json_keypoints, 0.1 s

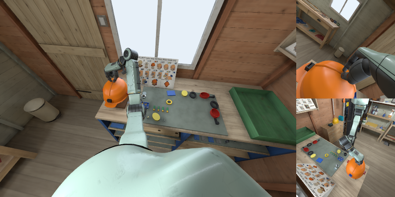R 718 -162 276, 14 14 -98, 69 69 20, 0, tips 20 46 148, 22 68 150, 8 52 89, -13 48 80. Base. Head -36 52. Camera 91 -44 780, 50 -36 -78, -59 -81 0
{"arm": {"points": [700.4, -179.4, 393.5, 710.8, -169.4, 274.0, 724.7, -155.5, 278.0], "thumb": [19.7, 45.6, 148.1], "index": [22.1, 68.0, 150.5], "middle": [8.2, 52.1, 89.4], "ring": [-13.5, 48.5, 79.9]}, "base": [0.0, 0.0, 0.000], "head": [-0.626, 0.902]}

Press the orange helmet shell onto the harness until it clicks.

{"arm": {"points": [698.6, -179.3, 380.4, 709.4, -170.0, 260.9, 723.5, -155.7, 265.0], "thumb": [19.5, 44.2, 148.5], "middle": [8.4, 52.1, 89.6], "ring": [-13.5, 48.5, 80.4]}, "head": [-0.623, 0.902]}
